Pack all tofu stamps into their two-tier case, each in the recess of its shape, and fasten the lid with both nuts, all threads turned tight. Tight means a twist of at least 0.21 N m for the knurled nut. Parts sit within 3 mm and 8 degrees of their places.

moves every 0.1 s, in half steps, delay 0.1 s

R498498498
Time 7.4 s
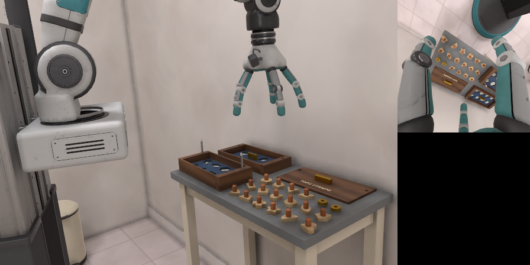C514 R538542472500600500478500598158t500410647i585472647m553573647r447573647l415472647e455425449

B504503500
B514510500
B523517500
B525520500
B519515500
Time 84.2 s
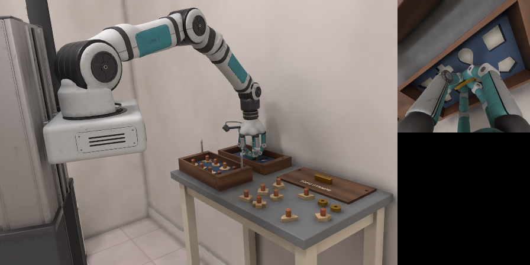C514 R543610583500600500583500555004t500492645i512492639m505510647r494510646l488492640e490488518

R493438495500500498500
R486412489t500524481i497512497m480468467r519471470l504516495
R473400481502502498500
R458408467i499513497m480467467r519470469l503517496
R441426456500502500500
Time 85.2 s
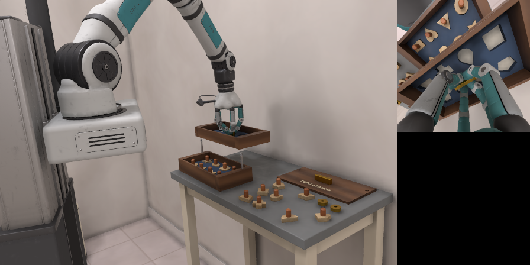C514 R516580564503600502585496553004t500493645i512492640m505510647r494510646l488492640e472447502

R424490442500502498500
R438498453i503516499m480465464r518468466l497521497
R459506470
R480508486500500500500t500523482i504517499
R495504495
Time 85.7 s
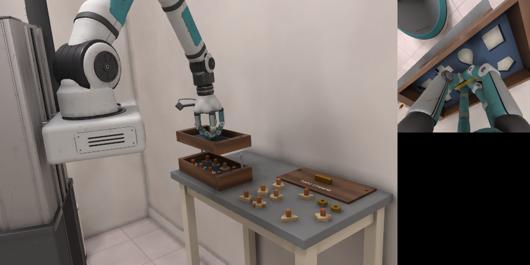C514 R502581555505600503585495552004t500493645i513492640m505510647r494510646l488492640e465440498

hold
Rm480465463r518467465l497521498
R498496498
hold
hold
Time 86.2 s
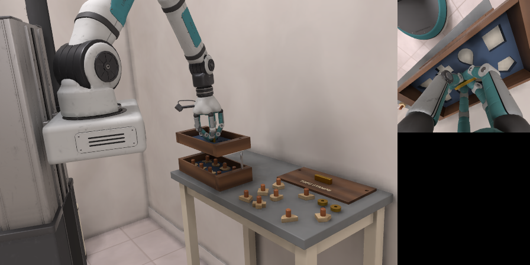C514 R502582554505600503585495552004t500493645i513492640m505510647r494510646l488492640e465440498

R499498496502500500500
R499500496504500501500t500524482m480464462r519467464
R499500496
R498502498
R498504498
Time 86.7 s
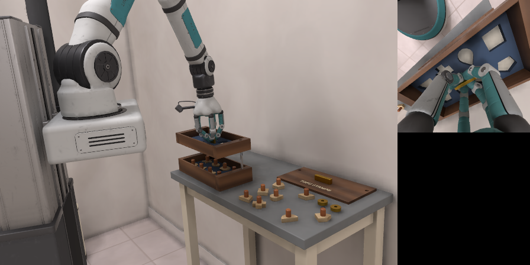C514 R502583554504600504585494552004t500493645i513492640m505510647r494510646l488492640e465440498

R498504498m480464461r519466463l497520497
R498506498
R498506498
R498506498
R498508498
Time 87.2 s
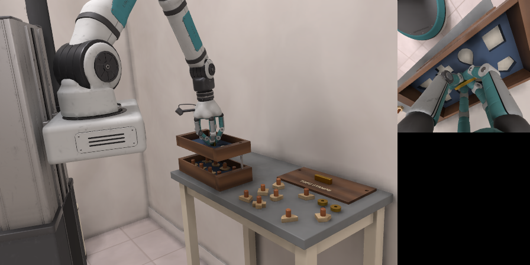C514 R502586554504600504585494552004t500493645i513492640m505510647r494510646l488492640e466442499

R498508498
R498506498t500524481i504516500r519466462l497520498
R498506498
R498508498
R498508498
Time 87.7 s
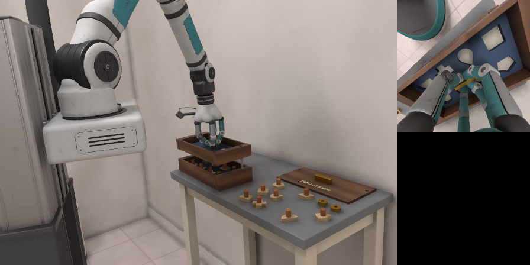C514 R502589554504600504585494552004t500493645i513492640m505510647r494510646l488492640e467443501

R498506498i503516499m480463460r519466461
R498506498
R498506498
R498508498
R498508498
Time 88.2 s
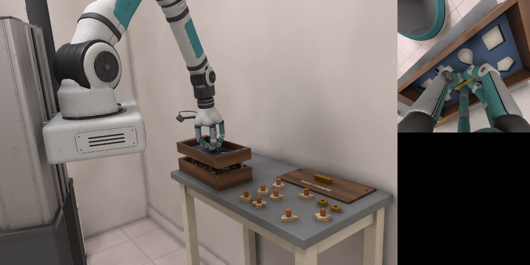C514 R502592554504600504585494552004t500493645i513492640m505510647r494510646l488492640e468445503

R499506496m479463459r519466462l498519498
R498506498
R498506498
R498506498
R498508498
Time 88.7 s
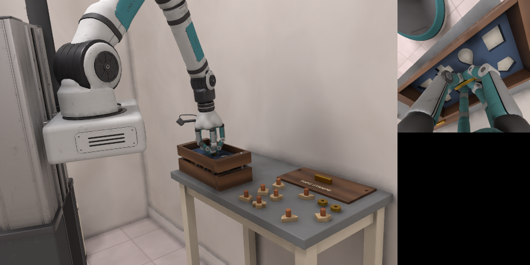C514 R502595554504600504585494552004t500493645i513492640m505510647r494510646l488492640e469447504

R498508498
R498506498
R498506498
R498506498
Rt500525480
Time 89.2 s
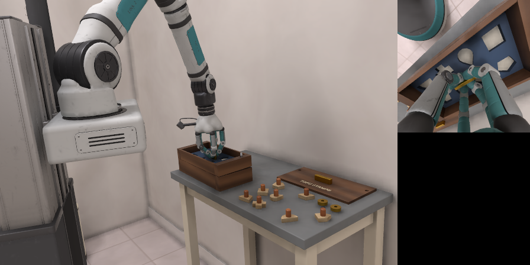C514 R502598554504600504585494552004t500493645i513492640m505510647r494510646l488492640e470449506

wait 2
R500500498t500518487i502511500m483472474r515474476l501509499
Rt500506497i501503500m495490494r505491494l500504500
Rt500499500i501500500m500501500r500501500l499500500
R498500498
Rt500500499i501500500m500500499r500500499l499500500
Rt500500499i501500500m500500499r500500499l499501500
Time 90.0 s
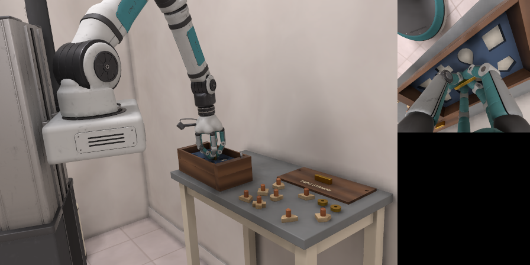C514 R502598554504600504585494552009t500491646i514491640m506512647r492512646l486491641e470449506

Rt500497499i504500500m501501499r498501499l497500500
Rt500489500i512499504m505506500r495505500l489499503
Rt500484501i522497506m508509500r493508501l480497505
Rt500483502i529496506m511512500r492511501l473496506
Rt500486501i522496503m510511500r492511500l478496503
Rt500488500i514496501m509510500r492511500l485497501
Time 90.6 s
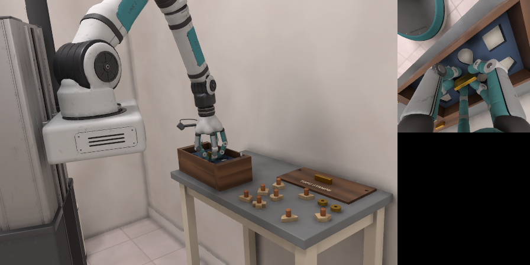C514 R502598554504600504585494552036t500474647i537488646m515521647r485521647l465488646e471449506

Rt500489500m506508500r493508500l492498500
Ri502499500l497499500
Ri499500500
Rl501500500
Ri498501500r500501500l502501500
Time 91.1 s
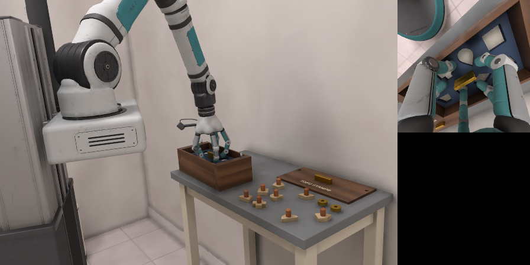C514 R502598554504600504585494552060t500462646i544485646m522531647r477530647l456486646e471449506

Ri498501500l503501500
Ri497501500l503501500
R498494498t500501500i499501500m499498500r501498500l501500500
R498474498500500502500t500505500i496501500m497495500r503496500l503501500
R501452494t500509500i493502500m495492500r505493500l506502500
R505426483t500511500i490503500m493491500r507491500l509503500
R513418466t500512500i489504500m493490500r507490500l511503500
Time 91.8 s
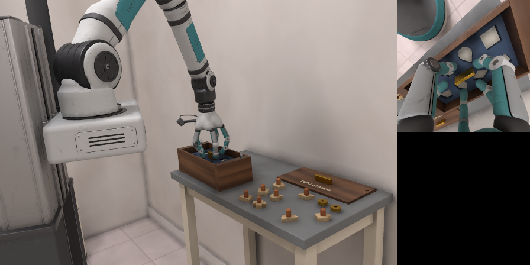C514 R503591553503600504585495552049t500468647i539487646m519526647r481526647l461487646e468443500

R524446439498500502500t500505500i489504500m497495500r503496500l511504500
R535486415t500505500i489504500m497496500r503496500l511504500
R541512406498502502500i489503500r502497500l511504500
R541522404t500505498i496501498m495494497r504494497l504501498
R539526404t500513494i486504492m489485490r512484490l513504492
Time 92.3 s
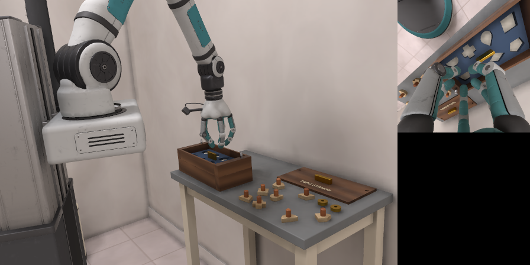C514 R511584534502600503586497552029t500478647i524492647m513518647r487518647l476492647e471437489

R539528406498500500500t500501500i498501500m500499500r501500500l501500500
R539532406498502502500t500501500i497501500m499498500r501499500l503501500
R536536407498502502500t500504498i491503497m496495497r504495497l509503497
R536542411t500496502i503499502m503505502r496505502l497499502
R532550421496500499500t500497502i502499502m502504502r498503502l497499502
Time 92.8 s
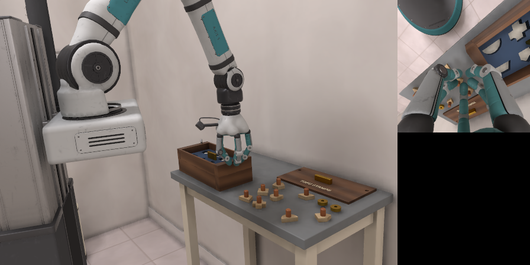C514 R521593509501600502586498551010t500485643i515495643m507509643r493510642l485495643e483441481

R524556441t500493503i507498504m505508504r495508504l494498504
R513552466498500500500t500497501
R505534485
R501516494498500500500r499501501
R498504498
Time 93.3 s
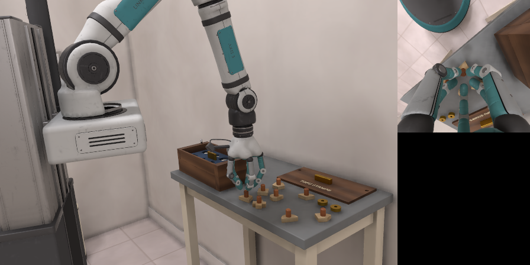C514 R526606498500600501586500551026t500479646i520493647m512517646r488517646l479493646e493448481

hold
hold
R498506498t500502500i498501500m499499500r501498500l502500500
R498514498t500505500i495501500m498497500r503496500l504501500
R498516498r503496500
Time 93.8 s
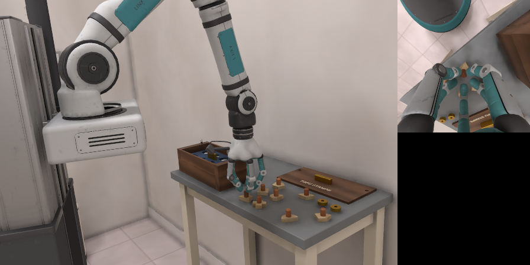C514 R525607498500600500586500551025t500479646i520494647m512517646r488517647l480493646e494450481

R498514498t500505500i495502500m498496500r503495500l504502500
R499510496t500505500i495502500m498496500r503495500l505502500
Rt500505500i495502500m497496500r503495500
R500500498t500505500i495502500m497496500r504495500l505502500
Rt500501500i499500499m497496500r501499499l505502500
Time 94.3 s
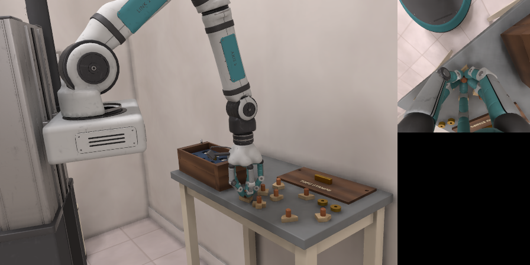C514 R525610497500600500586500551012t500487647i513496647m509512647r492511648l486496647e495452482

Rm500501500l505502500
Rt500504498i495502497m498497498r504495497l503501498
Rt500507496i490504495m495493495r507491495l507502495
Rt500510495i486505493m491489492r509487492l511503492
R498488502500502500500t500510495i486505493m491488492r509487492l512504492
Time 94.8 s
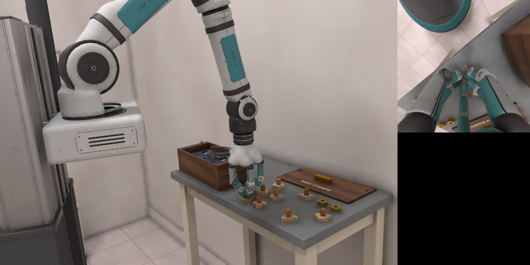C514 R526611498500600500586500551010t500488647i512496647m508511647r492510647l488496647e495452482

R497470507m492489492
R495450526500504500500
R492434549500506500500r510488491
R489424567500508500500
R488422573502508500500
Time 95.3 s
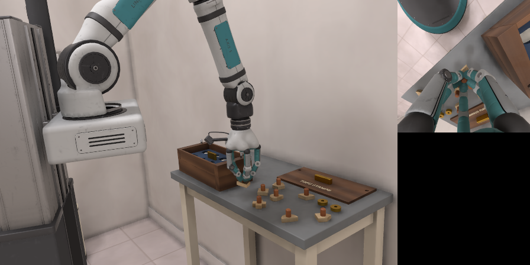C514 R524597508501600500588500547009t500488647i512496647m508511647r492510648l489496646e485443483

R490422571502508500500
R490424571500508502500
R489430577500508502500
R488440583500508500500
R489476579502508500500
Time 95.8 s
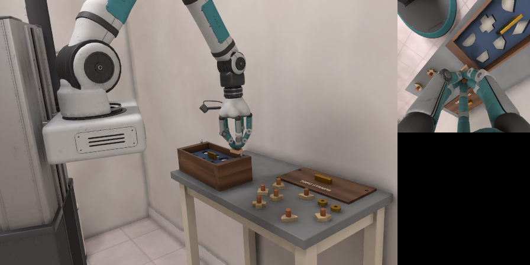C514 R522578529500600499592500540009t500488647i512496647m508511647r493510648l489496646e473437485

R491530568502508500500
R494566544500506500500
R496570520500504500500
R497554504502502500500
R498530500
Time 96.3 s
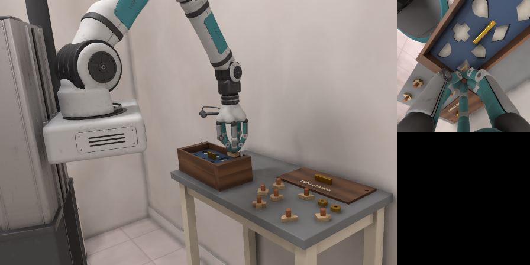C514 R521591540500600499594500535009t500488647i512496647m508511647r493510648l489496646e479446496

R498510498
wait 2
R498498498
hold
R498500498
R499502496500502500500
R499504496
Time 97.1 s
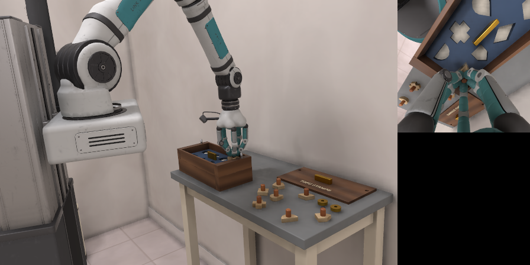C514 R521593540500600500594500535009t500488647i512496647m508511647r493510648l489496646e479448497

R498508498
R498510498
R498510498
R498508498
hold
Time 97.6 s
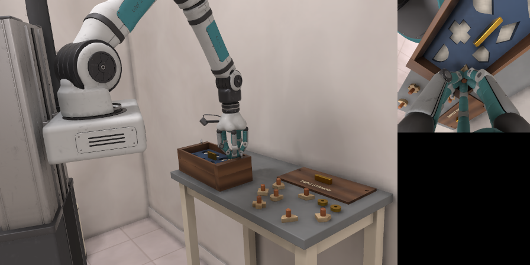C514 R521596540500600500594500534009t500488647i512496647m508511647r493510648l489496646e481449498

hold
hold
R498498498t500506497i492503496m495493496r506493496l507503496
R498500498t500501499i499501499m499499499r501499499l501500499
Rt500499500i501500500m500501500r500501500l499500500
R498500498m500501500
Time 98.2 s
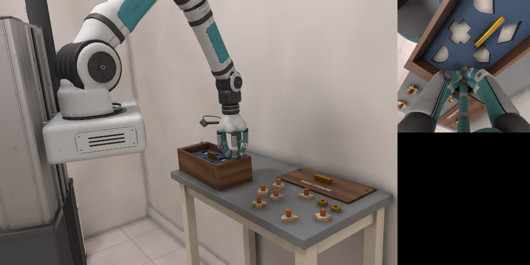C514 R521596540500600500594500534011t500487647i513496648m508511647r492511648l488496647e481449498

Rt500499500i501500500m501501500r500501500l499500500
Rr499501500
R498498498t500496499i504499499m503504499r498503499l495498499
R498494498t500492499i507498499m506508500r495507499l491497500
R498474498m507510500r496506499l488496500
